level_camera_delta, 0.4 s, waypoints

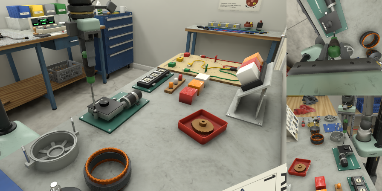R -165 184 554, 0 100 0, 62 0 -78, 31. Base. Camera 415, 0 48 88, 100 0 0

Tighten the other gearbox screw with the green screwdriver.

R498498501500400500491 B500500500
